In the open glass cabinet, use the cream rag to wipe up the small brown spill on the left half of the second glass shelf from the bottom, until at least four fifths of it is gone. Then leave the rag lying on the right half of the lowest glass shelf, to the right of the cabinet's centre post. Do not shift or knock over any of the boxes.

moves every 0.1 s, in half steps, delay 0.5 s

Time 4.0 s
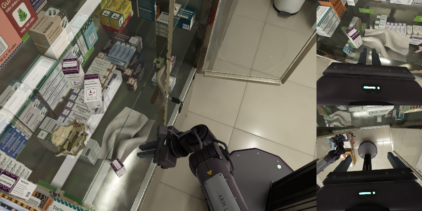C562 R537582379500600500538500592110e615517392 L488695315423564508520512597015e542613234

L478524500
L490524497
L496520498
L499514497
L503508499
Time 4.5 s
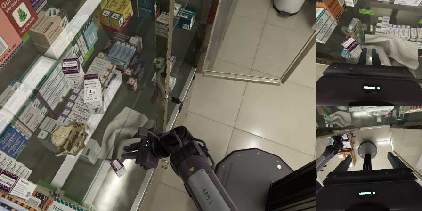C562 R537582379500600500538500592110e615517392 L474702315423564507519512597015e540616240

L504506505
L505506507498502499509
L506504510498502499500
L507504513498500499521
L506504514
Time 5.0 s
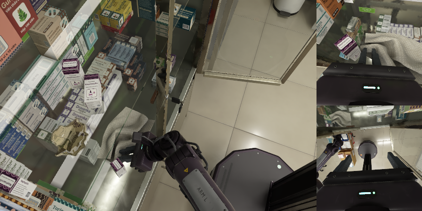C562 R537582379500600500538500592110e615517392 L471707315423564507519512598014e540618242

L506504514498500499533
L509504514
L508506511499502497522
L506506505
hold
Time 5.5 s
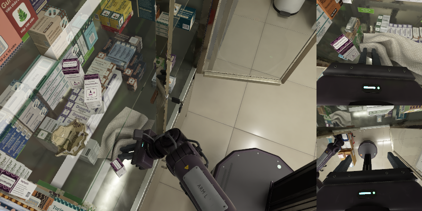C562 R537582379500600500538500592110e615517392 L472706317423563507519512598024e540619244

L504506500
hold
hold
hold
hold
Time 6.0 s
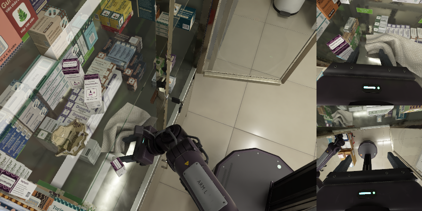C562 R537582379500600500538500592110e615517392 L472706320423563508519511598059e540619246

L505498503
L507486508498502499503
L505468516503506499500
L508454524504510500511
L513458531505516498500
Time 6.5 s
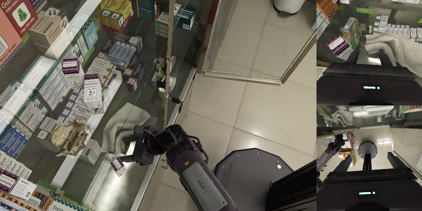C562 R537582379500600500538500592110e615517392 L472706320423564508519511598059e540619245

L513468536508522497516
L514480539508528497500
L516490540506532496512
L514498539506530496500
L513506531505526498507
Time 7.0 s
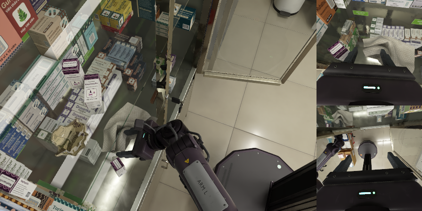C562 R537582379500600500538500592110e615517392 L474700324424564513525509596071e539617243

L509518522504516500500
L504528513503508499505
L504536509
L502536505500502500500
L501528503
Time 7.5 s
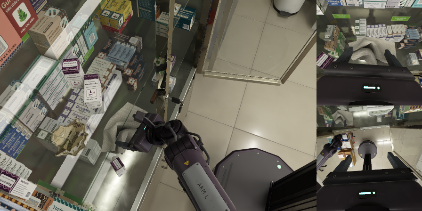C562 R537582379500600500538500592110e615517392 L477697335434565538551501586103e539613241

L502516501
L504506502
hold
hold
L503500499500500500490
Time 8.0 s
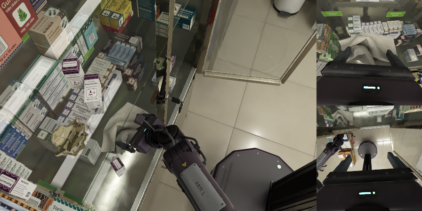C562 R537582379500600500538500592110e615517392 L477705337436564542555500584108e539617244

L503500499500500500490
L503500499500500500490
hold
L502500501500500500490
L502500501500500500490
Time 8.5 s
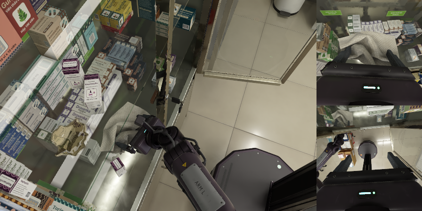C562 R537582379500600500538500592110e615517392 L477706337436564542555500584108e539618246

L504500502500500500490
L503500499498500499490
L503500499498500499490
L503500499500500500490
L502500501500500500490
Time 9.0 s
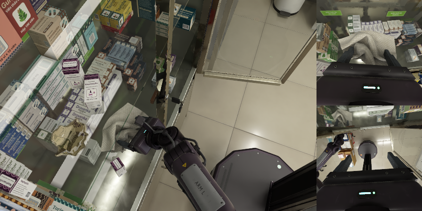C562 R537582379500600500538500592110e615517392 L477707337436564542555500584089e539618246

L502500501500500500490
L502500501500500500490
L503500499500500500490
L503500499500500500490
L503500499498500499490
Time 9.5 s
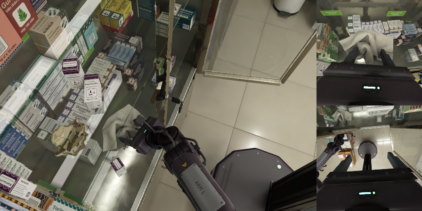C562 R537582379500600500538500592110e615517392 L477707337436564542555500584063e539618246

L503500499498500499490
L502500501500500500490
L504500502500500500490
L504500502500500500490
L503500499500500500490
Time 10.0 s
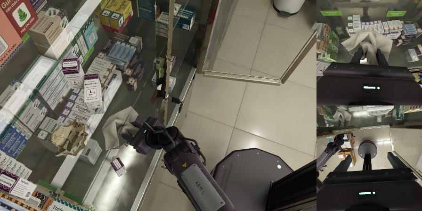C562 R537582379500600500538500592110e615517392 L477707337436564542555500584039e539618246

L503500499500500500490
L503500499500500500493
L502500501500500500494
L502500501498500499495
L504500502498500499495
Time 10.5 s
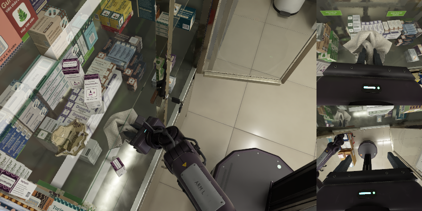C562 R537582379500600500538500592110e615517392 L477706337436564542555500584014e539618246

L504500502500500500495
hold
hold
L503492499e495492502
L505480498
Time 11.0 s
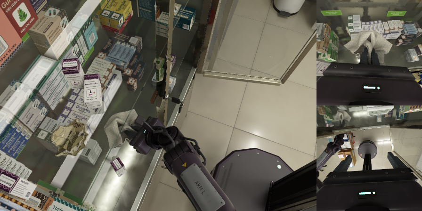C562 R537582379500600500538500592110e615517392 L477707337436564542555500584009e539618246

L506460496
L510442494
L522430489
L536426487
L549422487498500499500
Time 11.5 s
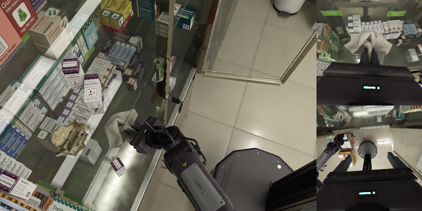C562 R537582379500600500538500592110e615517392 L477705337436564542555500584009e538616245

L561426486
L565424488496500498500
L565422491496500495500
L562416494
L555412497496502498500e499470488
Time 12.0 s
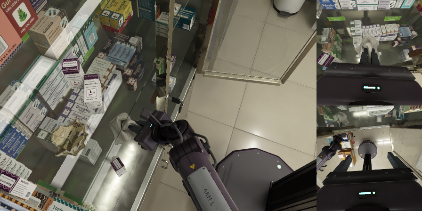C562 R537582379500600500538500592110e615517392 L483689334436564542555500584009e539610236

L550408503496504498500
L545404505499506497500
L539404507500510496500
L534402508500512496500
L530400507501512494500
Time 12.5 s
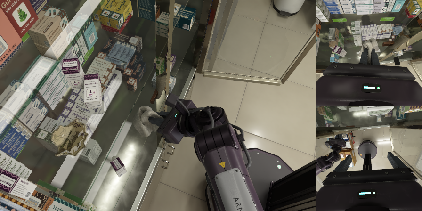C562 R537582379500600500538500592110e615517392 L501665331438567540555502583009e543600225

L526398507503510495500
L512396506505508498500e493460501
L499396506508506502500e498460495
L479400505510500507500
L462406503511496510500
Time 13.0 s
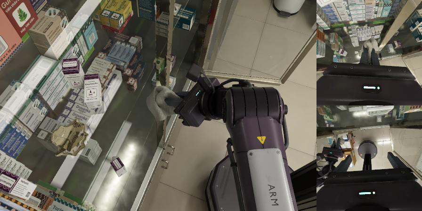C562 R537582379500600500538500592110e615517391 L511638332444569546563499578009e541592226

L443418498510492512500
L429432490509486514500
L421446479506480514500
L417458469504476513500
L423474458502472514500
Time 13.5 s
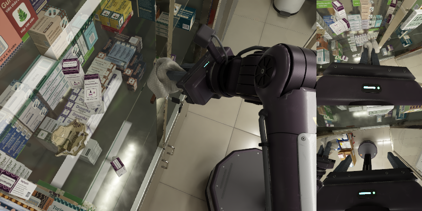C562 R537582379500600500538500592110e615517392 L508614333443564552565496576009e540584225

L429486446499470515500
L440498433496470512500
L450508423496472507500
L457516417496480498500e524500467
L465522415497488489500
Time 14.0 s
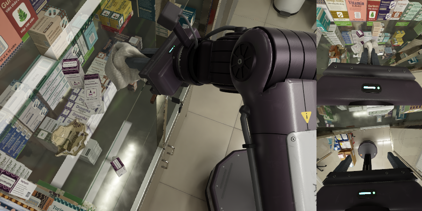C562 R537582379500600500538500592110e615517392 L485598326426552542549499587009e540581225

L474522424497494485500
L482520439498498483500
L490512459501502485500
L496508478501502489500
L500504491
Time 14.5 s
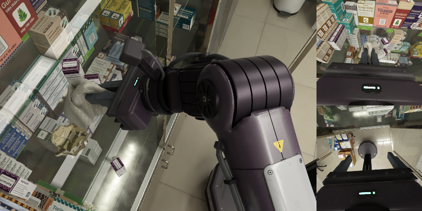C562 R537582379500600500538500592110e615517392 L470602304418552524530503595009e547582218

hold
L504498500500500500500
hold
hold
hold
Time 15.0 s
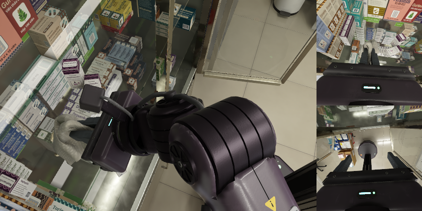C562 R537582379500600500538500592110e615517392 L467605294425561524531500595009e551582213

hold
hold
hold
hold
hold
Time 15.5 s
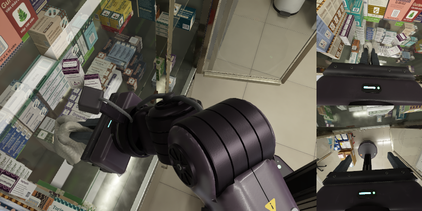C562 R537582379500600500538500592110e615517392 L467606294425561525531500595009e551582213

hold
L504496502
hold
hold
hold
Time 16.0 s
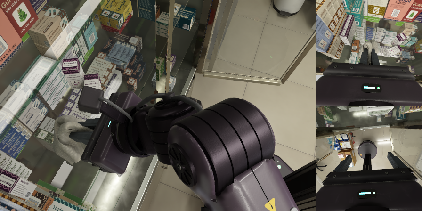C562 R537582379500600500538500592110e615517392 L467606294425561525531500595009e551582213

hold
hold
hold
hold
L502512501
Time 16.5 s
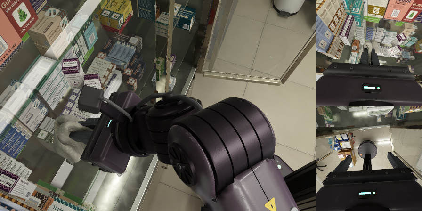C562 R537582379500600500538500592110e615517392 L467605294425561525531500595009e551582213

L497528501499500497500
L491550500
L485564499499500497500
L482570500499498497500
L478562504499498497500
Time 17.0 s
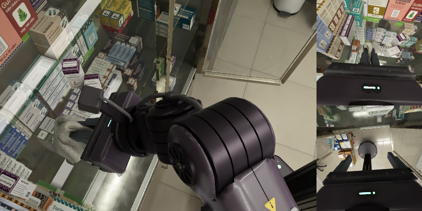C562 R537582379500600500538500592110e615517392 L467606294425561525531500595009e551582213

L474546511
L468530518
L462516521
L460506522
L457502523e468502535
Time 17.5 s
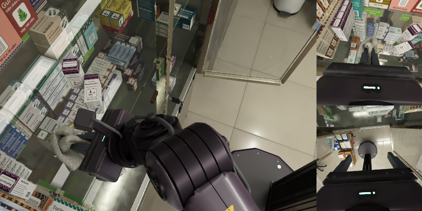C562 R537582379500600500538500592110e615517392 L462622294427564524531500595009e552585213

L455500522e468498535
L456500525
L461500527
L477500531
L498500535
